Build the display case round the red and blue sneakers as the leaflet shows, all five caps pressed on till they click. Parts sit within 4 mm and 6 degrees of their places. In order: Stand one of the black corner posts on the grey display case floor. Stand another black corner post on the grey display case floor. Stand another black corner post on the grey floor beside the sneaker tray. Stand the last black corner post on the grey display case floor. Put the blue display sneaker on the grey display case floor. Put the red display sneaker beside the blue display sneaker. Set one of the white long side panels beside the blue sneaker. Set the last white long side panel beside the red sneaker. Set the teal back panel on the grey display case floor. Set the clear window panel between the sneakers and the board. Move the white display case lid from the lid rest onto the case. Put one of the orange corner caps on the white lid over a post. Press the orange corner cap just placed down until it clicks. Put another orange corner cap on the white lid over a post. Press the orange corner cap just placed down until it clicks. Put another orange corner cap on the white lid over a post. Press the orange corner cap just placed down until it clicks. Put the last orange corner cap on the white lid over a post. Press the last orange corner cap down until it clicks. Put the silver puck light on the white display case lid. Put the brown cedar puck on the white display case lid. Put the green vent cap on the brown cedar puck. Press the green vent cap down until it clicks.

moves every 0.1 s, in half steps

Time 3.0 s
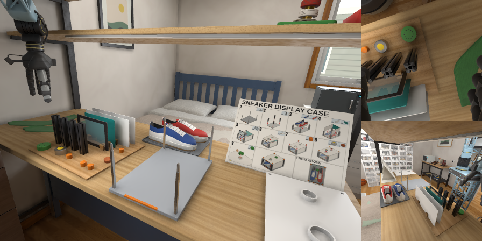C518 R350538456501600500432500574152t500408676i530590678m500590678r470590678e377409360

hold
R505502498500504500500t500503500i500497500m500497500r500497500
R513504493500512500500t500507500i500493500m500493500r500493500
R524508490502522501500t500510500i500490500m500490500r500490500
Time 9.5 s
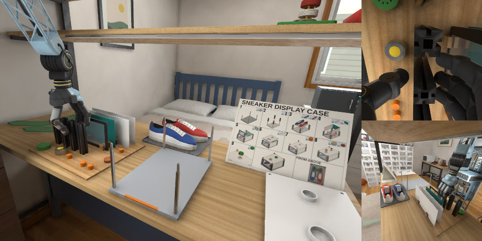C518 R386570440504600506549493587038t500468675i530529678m500529678r470529678e376411364

Ri500494500m500494500r500494500
Rt500507498i500497499m500497499r500497499
Rt500500501i500499500m500500501r500500501
Rt500502500i500496500m500497500r500497500
Rt500503501
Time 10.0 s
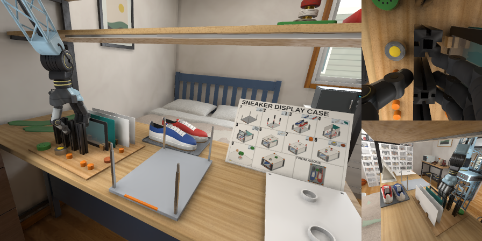C518 R386570440504600506549493587026t500475675i530522678m500524678r470524678e376411364

Rt500501500i500499500m500499500r500499500
Rt500512496i500495498m500494498r500494498
Rt500521491i500491496m500488496r500489496
Rt500522490i500490496m500486495r500489496
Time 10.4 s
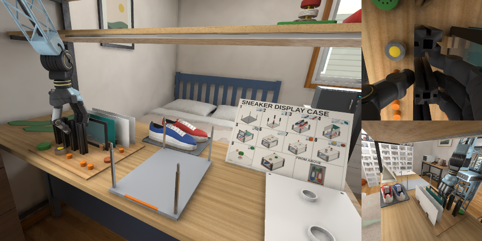C518 R386570440504600506549493587021t500478675i530518677m500523678r470520677e376411364

R498488499t500518493i500492498m500484495r500492498
R498466499t500513495i500497500m500481495r500497500
R498442496500502500500t500510497i500500501m500484496r500500501
R499428492500504500500t500507497i500502501m500485496r500502501
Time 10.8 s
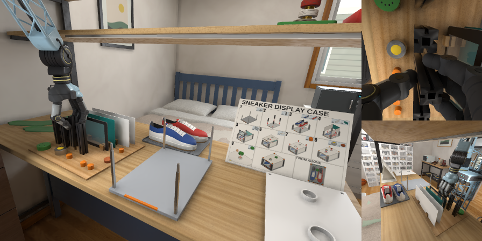C518 R386564440504600506549492587020t500483674i530510675m500526679r470511675e376408360

R497422476497512500500t500504499i500503502m500487497r500504502
R496416453497522498500t500502500i500505502m500488497r500505502
R506420433495528497500t500501500m500490498
R524428421495526497500t500500499i500504501m500491498r500504501
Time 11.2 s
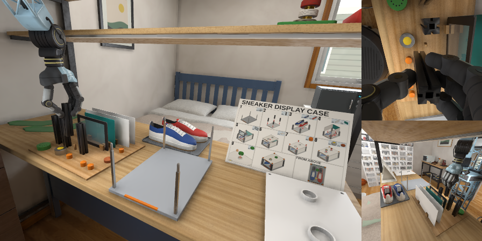C518 R385550434506600505558492581021t500481675i530513676m500525679r470514676e373400344

R549442420496518499500t500500499i500504501m500493498r500503501
R569452423496510502500t500500499r500503501
R579460426t500502499m500493497
R587466432498498503500t500506499i500499500m500492498r500499500
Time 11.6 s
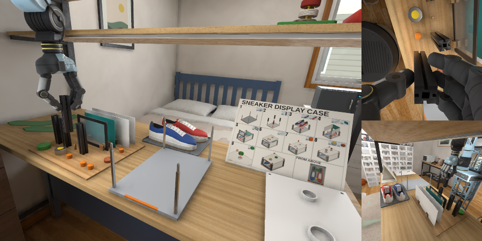C518 R397537416506600502567494574022t500477675i530517677m500523678r470518678e376394327

R590470434499494502500t500509497i500497499m500491497r500497499
R591470437500492503500t500511497i500496499
R591472437499490502500t500509497i500498499m500490497
R593472438500488500500t500507498
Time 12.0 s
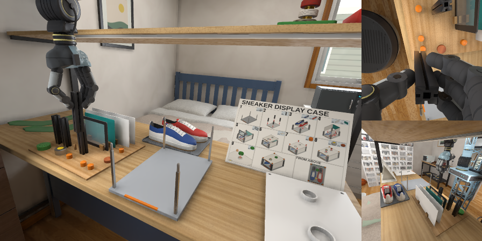C518 R415531402503600503563495578021t500480675i530514677m500524679r470515677e379391315

R591474437500486500500t500505499m500491498
R590474434501484498500t500504499i500501501r500501500
R592474435501484498500t500503499m500492498
R589476436501482498500t500503499i500502501
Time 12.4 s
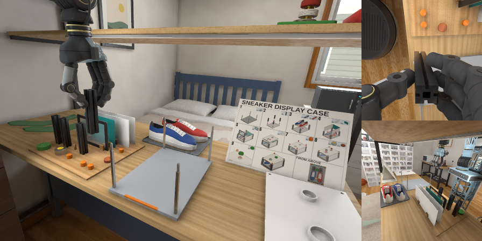C518 R434526389503600505554495584021t500479676i530515677m500524679r470516677e380390306

R584482439501484498500t500502500m500493498r500502501
R574490444501484498500t500501499i500502500
R556502459500488497500m500494498
R534514475500494497500t500502499r500501500
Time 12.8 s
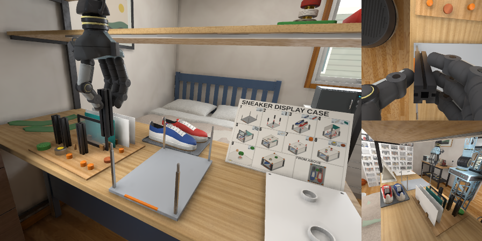C518 R449524377503600506545493589022t500477676i530517677m500523679r470517678e381390303

R515518489500498497500t500503499m500494498
Rt500506498i500499500m500493498r500499499
Rt500508498i500498500m500492498
R499500502r500498499
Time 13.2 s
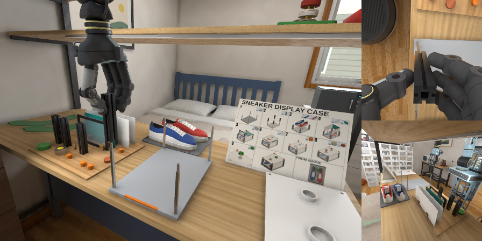C518 R451526376504600506544493590021t500478676i530516677m500523679r470517677e382390304

hold
Rt500506498r500499500
Rt500504499m500492498r500500501
R500504497t500502499i500501500m500493498r500501501
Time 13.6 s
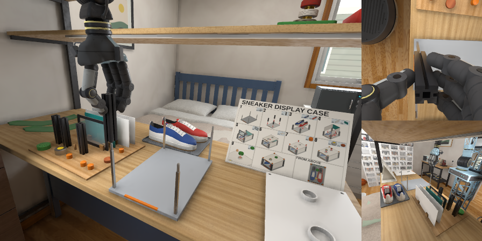C518 R451526376504600506544493590021t500479676i530515677m500523679r470516677e382390305

R500510497502498501500r500502501
R500518497t500501499i500502500m500494498
R500524497
R500528500m500494498
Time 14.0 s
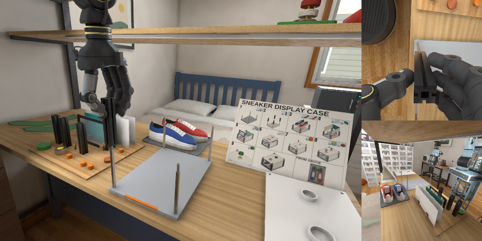C518 R450530376503600507543493590022t500477676i530517677m500523679r470518678e383390306

R500528500t500505499i500499500m500493498r500499500
R500526500t500507498i500498500m500492498r500498499
R500520500t500508497
R500516500t500507498
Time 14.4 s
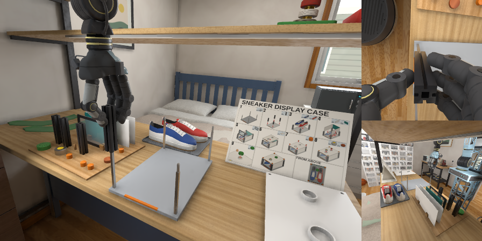C518 R450535376503600507543493590021t500478676i530516677m500523679r470516677e385391310

R500516500t500506499m500493498
R501512498t500504499r500501501
Ri500501500
R500500500t500503499m500493498
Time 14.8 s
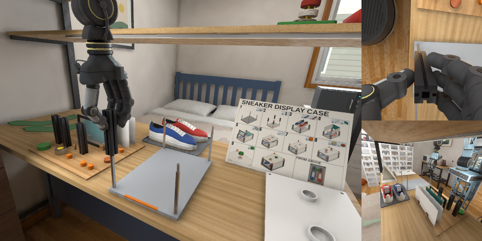C518 R451537376503600507543493590021t500478676i530515677m500523679r470517678e386391312

Rt500502499i500502500m500494498r500501500
Rm500495498r500501500
R500502500t500501500i500502501
R500522500t500502499
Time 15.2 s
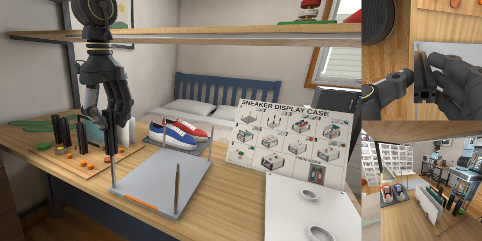C518 R450537376503600507543493590022t500477676i530517677m500523679r470518678e386391312

R500546500t500504499i500499500m500494498
R502572501
R500586500t500505498r500499499e530520575
R500592500r500499500
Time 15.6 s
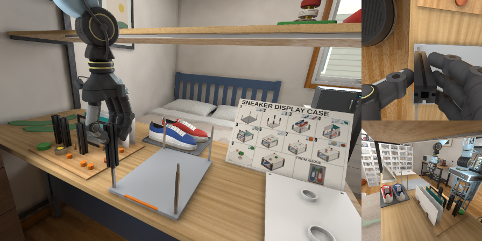C518 R451548376503600506543493590022t500477676i530517678m500523679r470518678e391394323

R500588500500500500500
R500570497m500493498
R500550500t500505499
R499532502
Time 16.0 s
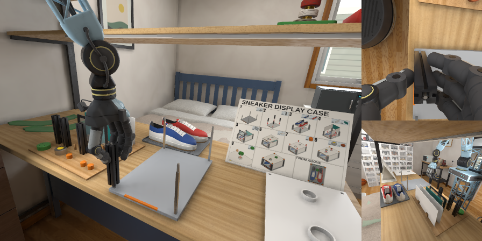C518 R451565376503600506543493590021t500478676i530516677m500523679r470517678e398399335

R500524500
Rt500504499
Rm500494498
Rt500503499r500501500
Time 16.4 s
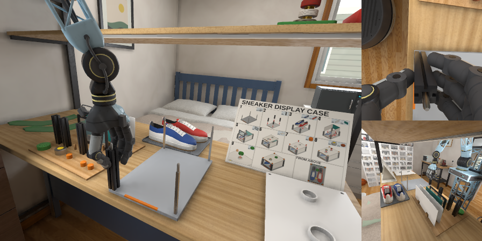C518 R451568376503600506543493590021t500478676i530516677m500523679r470517678e401400337

Ri500501500
Rt500502499
Rt500501500m500497499
R500502500t500501500i500499500m500500501r500499500
Rt500499500i500499500m500501500r500499500
Ri500501500m500501500r500501500
Rt500499500i500502500m500501499r500502500
Rt500498500i500503500m500501500r500503500
Rt500495500i500506500m500505500r500506500
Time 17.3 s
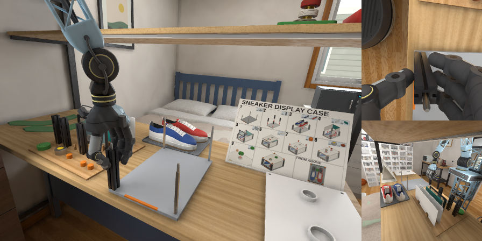C518 R451569376503600506543493590025t500476676i530518677m500525679r470519678e401400337

Rt500492499i500510500m500507499r500510500
Rt500491499i500512500m500508499r500511500
Rt500493500m500505500
Rt500496500m500501500
